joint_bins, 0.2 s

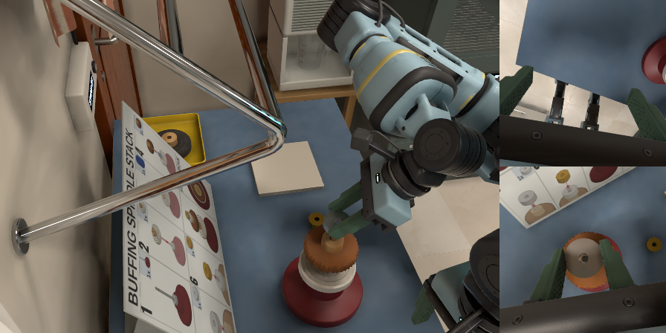R joints 150 44 -95 137 -95 102 115, 429 -206 219, 52 -26 -82, -44 -90 1, 40. L joints 149 22 -87 100 -61 98 -100, 428 58 276, 0 0 -100, 0 -100 0, 110. Torso joints 360. Base. Camera 730 188 828, -25 -65 -72, -94 34 2

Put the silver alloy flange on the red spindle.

131 127 125 129 129 126 129 69 128 128 128 128 128 128 128 255 128 128 128 128
